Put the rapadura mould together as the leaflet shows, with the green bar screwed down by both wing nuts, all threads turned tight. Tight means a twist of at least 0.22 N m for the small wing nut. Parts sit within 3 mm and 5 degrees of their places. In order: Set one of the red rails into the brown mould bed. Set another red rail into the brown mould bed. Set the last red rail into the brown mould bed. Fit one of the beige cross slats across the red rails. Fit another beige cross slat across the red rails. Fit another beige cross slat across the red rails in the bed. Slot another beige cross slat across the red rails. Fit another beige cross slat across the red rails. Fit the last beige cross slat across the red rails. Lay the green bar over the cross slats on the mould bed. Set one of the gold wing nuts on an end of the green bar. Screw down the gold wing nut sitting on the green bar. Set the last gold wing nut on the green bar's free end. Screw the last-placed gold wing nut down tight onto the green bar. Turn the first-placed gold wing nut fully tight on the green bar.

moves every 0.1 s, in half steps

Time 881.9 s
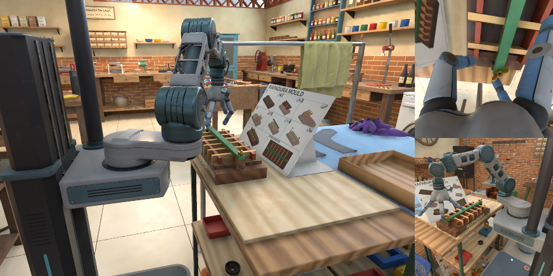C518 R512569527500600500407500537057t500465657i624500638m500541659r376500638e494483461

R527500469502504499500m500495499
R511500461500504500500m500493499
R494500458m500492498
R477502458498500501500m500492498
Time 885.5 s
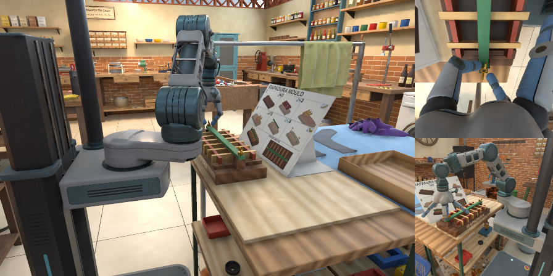C518 R501569526500600500412500548019t500482656i624500638m500520656r376500638e490481458

R500500500500522500500t500504498i499500501m500493497r501500501
R500500500500560500500t500506497i495500504m500487494r505500504
R500500500500588500500t500505497i493500506m500490495r507500505
R502500499500598500500t500504498m500493497r507500505e500508500
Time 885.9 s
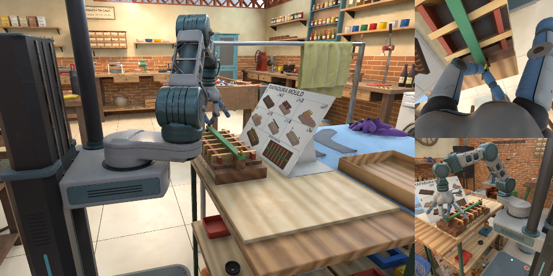C518 R501569526500600500443500582000t500490652i618500643m500509651r382500643e490481458

R503498501500598500500t500502500i493500505r507500505
R502498499500598500500t500499501i493500505m500498500r507500505
R500500500500600500500t500499501i493500505m500499500r507500505
R502500499500600500500t500497501i493500505m500501501r507500504
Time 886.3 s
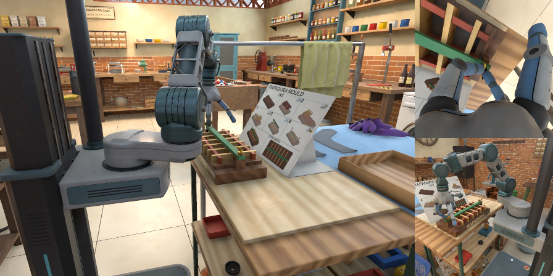C518 R501569526500600500513500599002t500488654i610500649m500510653r390500649e490482458

R502500499500598500500t500497502i493500505m500503502r506500504
R502502499500598500500t500497502i496500502m500504502
R502502499500600500500t500498502i501500499m500505503r500500501e500504496
R504502498500600500500i504500497r496500498
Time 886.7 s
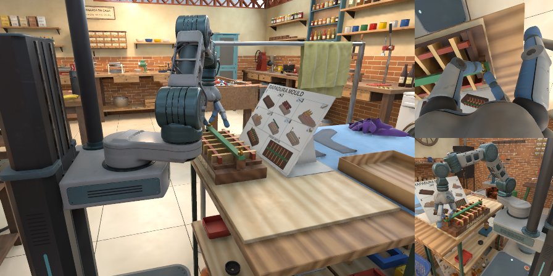C518 R501569526500600500575500566013t500483657i607500651m500515655r394500651e490482458

R504502498500598500500t500499500i507500495m500504502r493500496
R502504499500598500500t500499500i508500495r492500495
R502504499500600500500i507500495m500501500r493500495
R500502500500600500500i506500496r494500495e499504498
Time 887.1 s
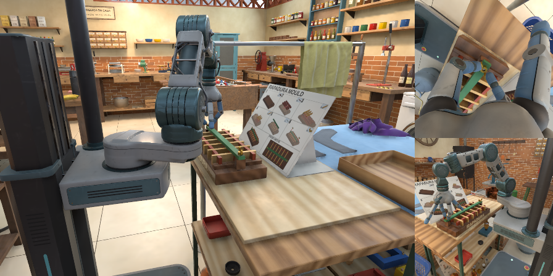C518 R501569526500600500600500500017t500482657i616500645m500518657r385500646e490482458

R500502500500578500500t500499500i504500496m500501500r494500495
R502502499500540500500t500501500i505500496m500499500
Ri503500497m500498499
Rt500504499i500500499m500495498r501500500
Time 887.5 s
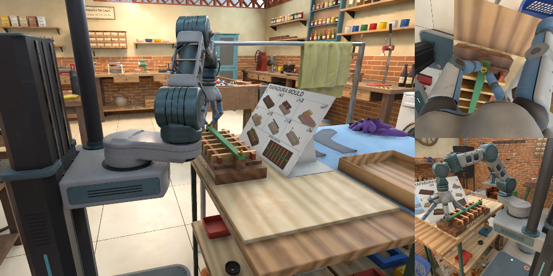C518 R501569526500600500597500474018t500481657i620500642m500518657r380500642e490482458

Ri496500503r503500502
R501494497500498500500t500502499i493500505m500496499r504500503
R504478491500492500500i495500504m500497499r506500505
R508468476500480500500t500501499m500498499r504500503
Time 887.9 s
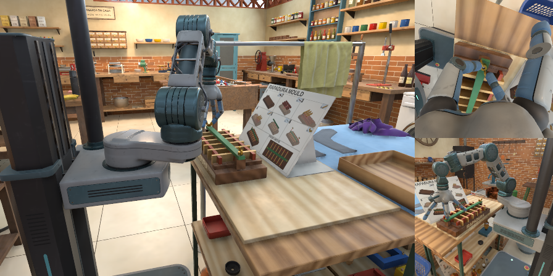C518 R502566525500600500598500479018t500482657i614500646m500519657r385500646e490482457

R512468453500460500500i501500500m500498499r501500501
R516478443500444500500t500498501i509500492m500502501r490500492
R520482438500438500500i510500492
R521480435500438500500
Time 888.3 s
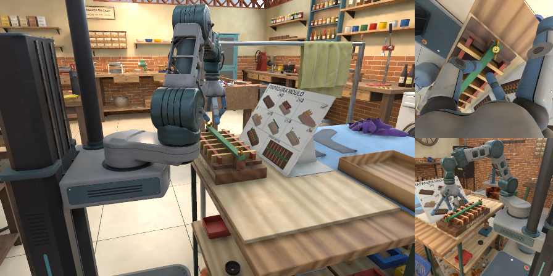C518 R506562512500600500598500519019t500481657i622500640m500519657r378500640e489477447

R520480434500438500500
R518480435498436501500
R518482435498436501500
R521484435498438501500
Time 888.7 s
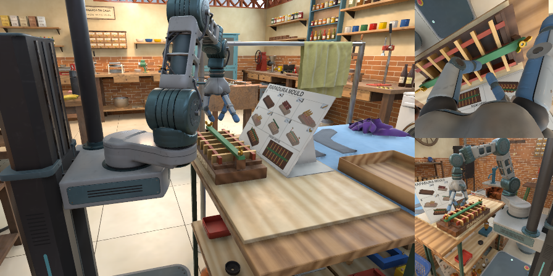C518 R509558498500600501579500562020t500481657i624500638m500519658r376500639e488472434

R521488435500438500500
R519492436499438498500
R518494435499436498500
R519496436498436501500
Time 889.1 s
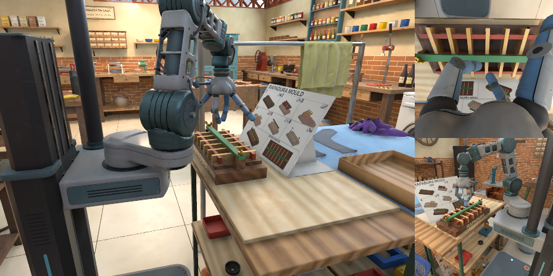C518 R513556485500600501542499591020t500481658i624500638m500519658r376500639e486469422

R521498435498438501500
R521502435498438501500
R518506435499436498500
R518510435499436498500
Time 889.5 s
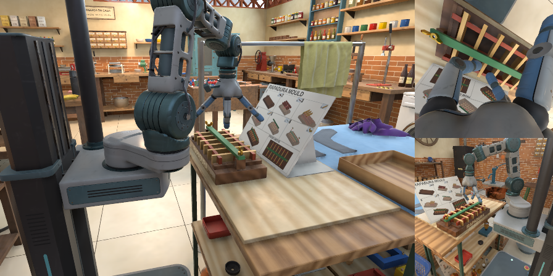C518 R518557471500600501496499600020t500481658i624500638m500519658r376500639e483467413

R519510436498438501500
R521512435498438501500
R521516435500436500500
R518518435499436498500
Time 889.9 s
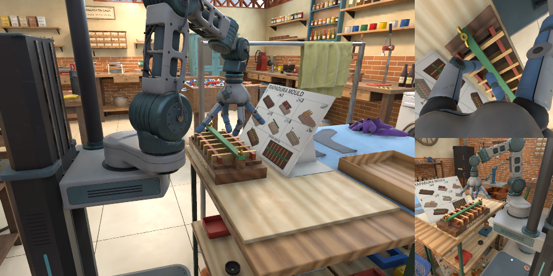C518 R522560457500600501452499588020t500481658i624500638m500519658r376500639e480467406

R518518435499438498500
R519518436500438500500
R518516439500440500500
R515512450499450498500
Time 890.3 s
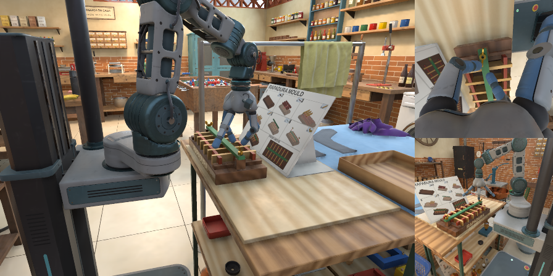C518 R525563443500600501419499558020t500481658i624500638m500519658r376500639e477466401

R511508465499464498500
R507506478500478500500
R504504489
hold
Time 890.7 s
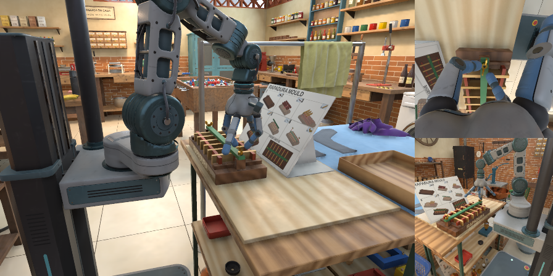C518 R527565439500600501411499546020t500481658i624500638m500519658r376500639e477466399

hold
hold
R498508501
R498518501
R500524500
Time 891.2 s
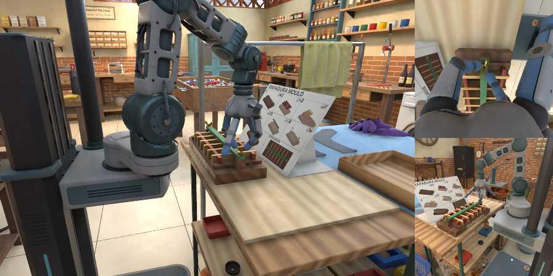C518 R526566439500600501412499547020t500481658i624500638m500519658r376500639e477466400

R500520500499506498500
R500512500499542498500
R498504501500582500500
R500500500500600500500e499506498
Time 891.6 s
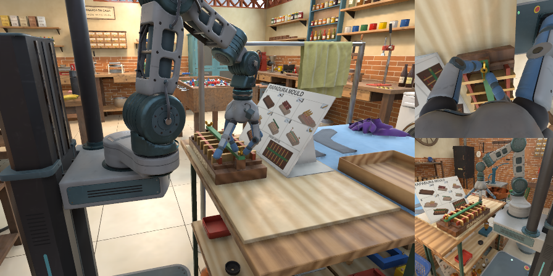C518 R526569440500600500429500571020t500481658i624500638m500519658r376500639e478466401

R500500500500602500500
R499500498500604500500
R500500500501604502500
R500500500501604502500
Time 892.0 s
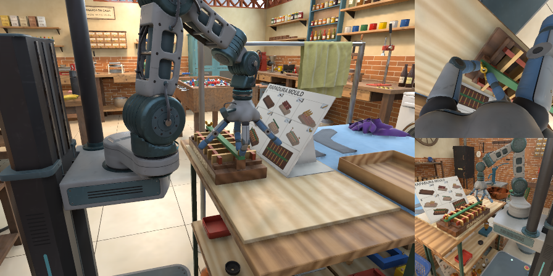C518 R526569439500600500498500600021t500480658i624500638m500520658r376500639e478467400

R500500500500604500500
R500500500500604500500m500499499
R500500500500604500500t500501499
R500500500500604500500
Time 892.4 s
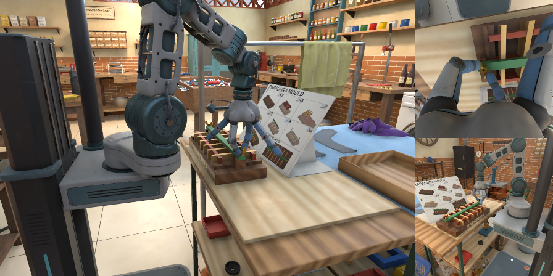C518 R526569439500600500568500574022t500480658i624500638m500520658r376500639e478467401

R500500500500604500500
R500500500500604500500
R500500500500604500500m500498499
R500500500500604500500t500504498i498500501m500494497r501500501
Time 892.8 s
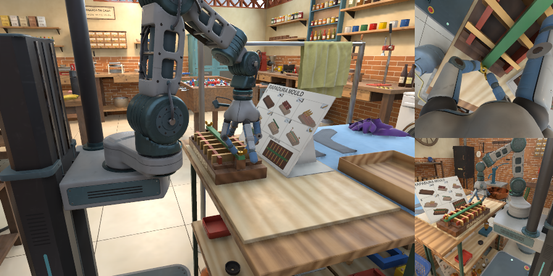C518 R526569439500600500600500507022t500480657i624500638m500521657r376500639e478467401

R500500500500598500500t500507497i495500505m500489495r504500504
R500500500500564500500t500508496i493500506m500487494r507500506
Rt500509496i493500505m500486493r507500506e495506494
R500498500502506499500i493500505r507500505
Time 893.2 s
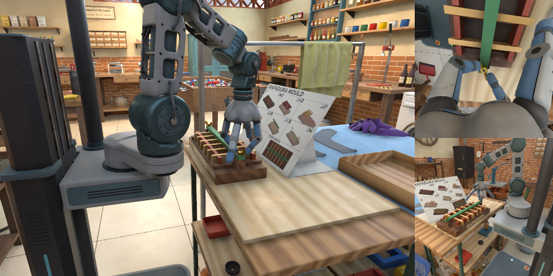C518 R526570439500600499593500462021t500480657i618500644m500520657r382500644e478467401

Ri493500505m500486493r507500505e497508495
Ri493500505m500485493r507500505
Rt500509496i493500505r507500505
Ri493500505r507500505
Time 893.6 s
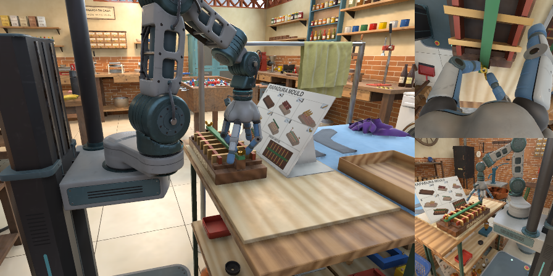C518 R526570439500600500593500462020t500481657i609500649m500520657r390500650e478467401

Ri493500504r505500503
Ri494500504r501500501
R501496502
Ri497500502m500486493
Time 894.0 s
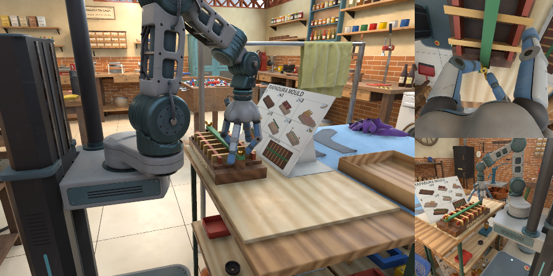C518 R526569439500600500593500462020t500481657i602500654m500520657r394500652e478467401

Ri500500499r498500498
hold
R498486501t500508497i500500499m500487494r498500498
R497466499i496500502
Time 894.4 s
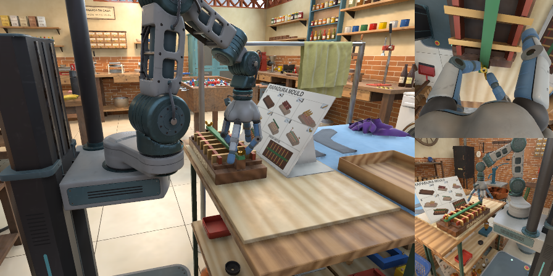C518 R526569439500600500593500462021t500480657i602500654m500520657r392500651e478467400

R490438494t500508496
R480408483t500507497m500488495
R472408476t500499500i501500499m500498499r498500499
R471410474t500488502i512500493m500513503r493500495
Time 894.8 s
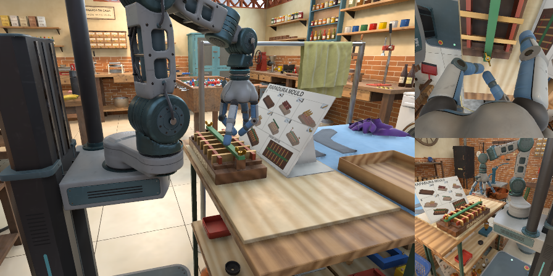C518 R523552437501600501592499461003t500487654i598500655m500509652r391500650e468466393

R474422480t500477503i519500489m500526505r490500492
R481440485t500477503i518500488m500527504r492500494
R488466490t500485501i514500490r494500495
R496486496i509500493r494500495
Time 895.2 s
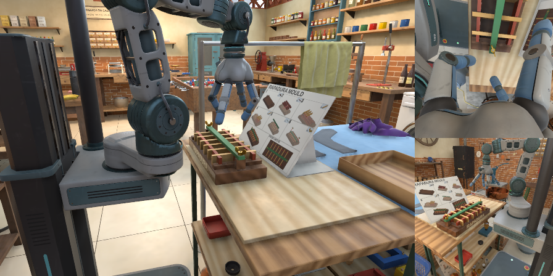C518 R519539433501600501592499461055t500462658i618500643m500536657r381500643e462467388

Ri506500495r495500495
hold
Rr498500498
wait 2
R500502500
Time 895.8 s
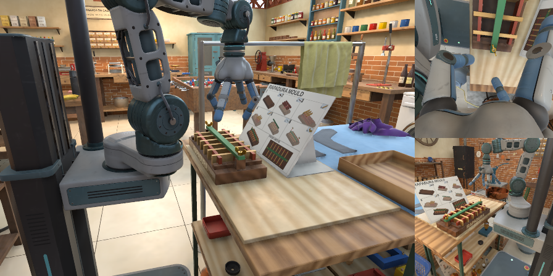C518 R519539433500600500592500461060t500460657i624500638m500539658r376500638e462467388

hold
hold
hold
hold
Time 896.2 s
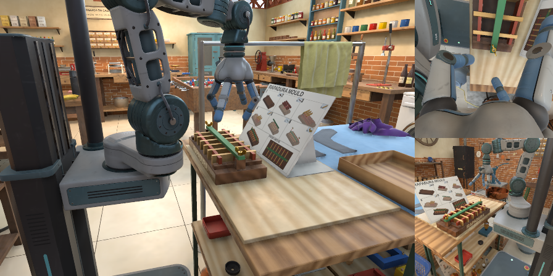C518 R519539433500600500592500461060t500460657i624500638m500539658r376500638e462467388

hold
hold
hold
hold
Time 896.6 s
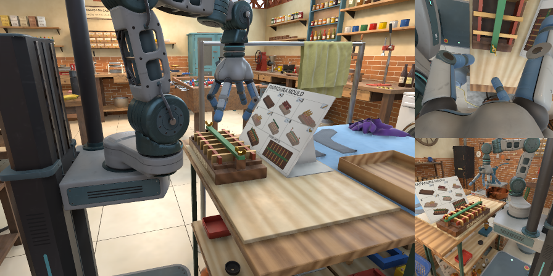C518 R519539433500600500592500461060t500460657i624500638m500539658r376500638e462467388

done
